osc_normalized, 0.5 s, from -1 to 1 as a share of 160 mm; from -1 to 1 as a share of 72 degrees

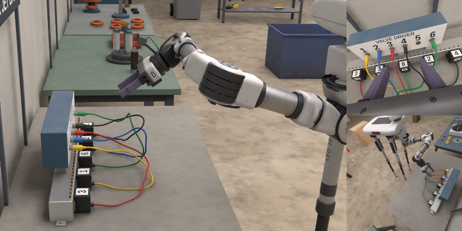R 697 -447 252, 78 -21 -59, -26 -97 0, 60. Base. Camera 1155 1042 760, -36 -86 -35, -93 38 3

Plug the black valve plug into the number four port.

done
